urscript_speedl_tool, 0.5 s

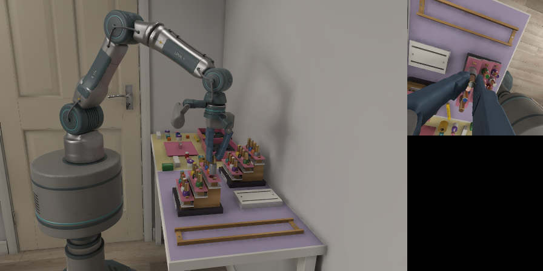R 36 340 932, -4 100 -1, -98 -4 -20, 13. Base. Camera 1305, 1 28 96, 100 -3 0

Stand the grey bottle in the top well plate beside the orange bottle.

speedl(in_tool([0.001, -0.002, 0.025, 0.00, 0.00, 0.00]), a=5)
rq_move(254)
set_base([0.000, 0.000, 0.000])
